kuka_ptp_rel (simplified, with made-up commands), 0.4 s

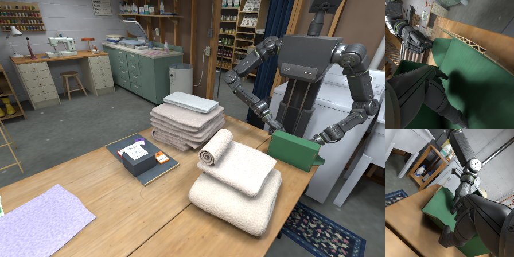R joints 38 35 -93 106 57 -23 -30, 293 40 48, 8 26 -96, -8 96 25, 19, tips 14 18 88, 14 62 92, 5 37 62, -8 34 55, -18 33 50. L joints -26 29 -8 110 59 -47 -94, 325 193 10, 43 3 -90, -11 99 -2, 64, tips 12 14 102, 13 -89 104, 5 -37 62, -8 -34 56, -18 -33 50. Torso joints 805. Base. Camera 1342 330 654, -63 -59 -51, -70 71 3

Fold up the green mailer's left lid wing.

R: PTP_REL {A1 -4.78, A2 -6.21, A3 3.53, A4 -2.04, A5 -12.00, A6 -4.51, A7 4.49}
R: GRIP(13.9)
R: SET_thumb({thumb_x -0.5, thumb_y -1.5, thumb_z 2.0})
L: PTP_REL {A1 -0.04, A2 -0.10, A3 -0.05, A4 0.20, A5 -0.37, A6 -0.07, A7 0.24}
L: GRIP(48.2)
L: SET_thumb({thumb_x 0.4, thumb_y -2.8, thumb_z 0.9})
